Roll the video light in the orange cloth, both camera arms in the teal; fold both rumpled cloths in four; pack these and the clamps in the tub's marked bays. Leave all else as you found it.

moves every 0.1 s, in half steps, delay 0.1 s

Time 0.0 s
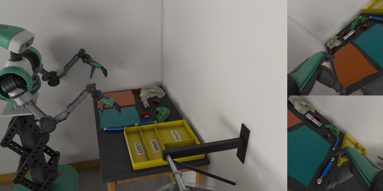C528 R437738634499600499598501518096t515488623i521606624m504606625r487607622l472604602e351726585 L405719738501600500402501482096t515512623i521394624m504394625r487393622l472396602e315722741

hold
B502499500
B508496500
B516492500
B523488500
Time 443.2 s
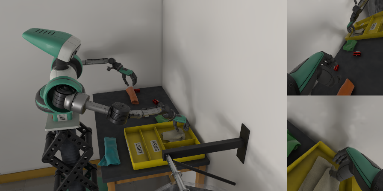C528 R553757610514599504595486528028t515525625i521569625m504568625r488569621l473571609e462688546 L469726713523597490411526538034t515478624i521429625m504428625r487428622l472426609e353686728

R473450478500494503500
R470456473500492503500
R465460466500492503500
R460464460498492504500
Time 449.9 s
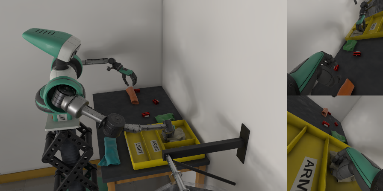C528 R527765598502599516511484598016t515531625i521562626m504563625r488564621l472564609e456696531 L469726713523597490411526538034t515478624i521429625m504428625r487428622l472426609e353686728

Rt500505500i500494500m500495500r500496500l500495500
Rt500505500i500494500m500495500r500496500l500495500
Rt500505500i500494500m500495500r500496500l500495500
Rt500505500i500494500m500495500r500496500l500495500
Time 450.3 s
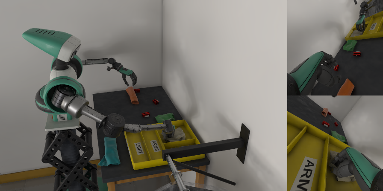C528 R527765598502599516511484598004t515536625i521555626m504557625r488559621l472557609e456696531 L469726713523597490411526538034t515478624i521429625m504428625r487428622l472426609e353686728

Rt500506500i500493499m500495500r500495500l500495500
Rt500507499i499493498m500495500r500495500l501495500
Rt500508499i499494498m500494500r500495500l501495500
Rt500506498i499496499m500499499r500494500
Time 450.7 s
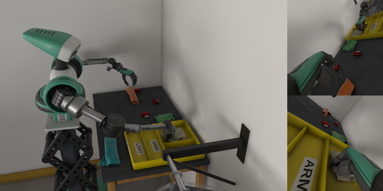C528 R527765598502599516511484598000t515538626i521551626m504551626r488553622l472551609e456696531 L469726713523597490411526538034t515478624i521429625m504428625r487428622l472426609e353686728

Rt501512496i499493497m501498498r500495500
Rt502517494i499490496m501496497
Rt502519494i499489496
hold
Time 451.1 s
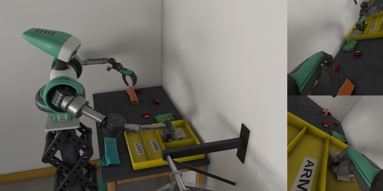C528 R527765598502599516511484598000t515539625i522551626m504551625r488547622l473548609e456696531 L469726713523597490411526538034t515478624i521429625m504428625r487428622l472426609e353686728

hold
R498498501
hold
hold
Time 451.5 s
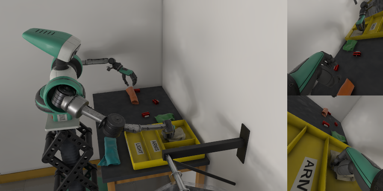C528 R527765598502599516511484598000t515539626i522551626m504551626r488547622l473548609e456696531 L469726713523597490411526538034t515478624i521429625m504428625r487428622l472426609e353686728

R500500500499500498500
hold
hold
R500498500
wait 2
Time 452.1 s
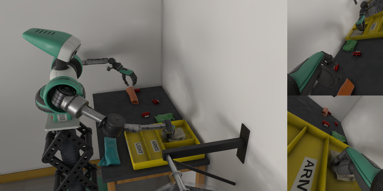C528 R527765598502599515511485598000t514539626i522551626m504551626r488547622l473548609e456695531 L469726713523597490411526538034t515478624i521429625m504428625r487428622l472426609e353686728

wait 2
R500494497
R501488494500498500500
R500482490502496499500
R500482487500494497500
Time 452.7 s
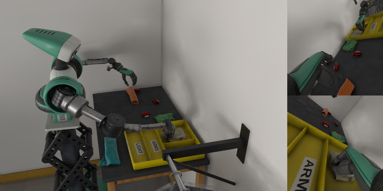C528 R527763598502599515510485598000t514539626i522551626m504551626r488547622l473548609e456695530 L469726713523597490411526538034t515478624i521429625m504428625r487428622l472426609e353686728

R504482485500494497500
R507484482500492497500
R507488480499492496500
R509490478499492496500
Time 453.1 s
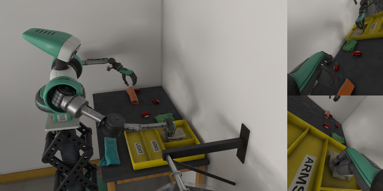C528 R528760594504599516505484599000t514539626i522551626m504551626r488547622l473548609e456694529 L469726713523597490411526538034t515478624i521429625m504428625r487428622l472426609e353686728

R509492478499490496500
R509492478500490497500
R507494482500492497500
R506496488
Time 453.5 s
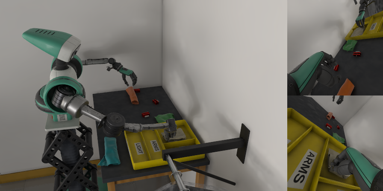C528 R530759590506599516498484599000t514539626i522551626m504551626r488547622l473548609e456693529 L469726713523597490411526538034t515478624i521429625m504428625r487428622l472426609e353686728

R504498495499498498500
R502498499500498500500
hold
R499500498
